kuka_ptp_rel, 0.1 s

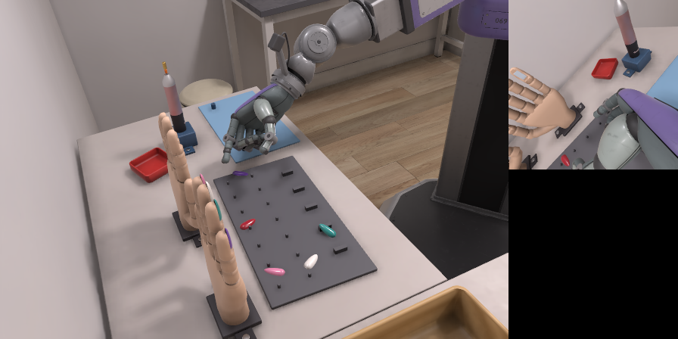R joints 38 74 34 36 -24 53, 632 -346 869, 86 31 -41, 13 -90 -42, 43, tips 15 5 121, 15 90 122, 6 37 86, -8 32 78, -18 32 70. Torso joints 630. Base. Camera 1126 35 1312, -64 -47 -61, -52 85 -11

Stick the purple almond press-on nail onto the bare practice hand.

PTP_REL {A1 -0.30, A2 1.59, A3 7.5, A4 -4.54, A5 -4.90, A6 3.83}
GRIP(43.0)
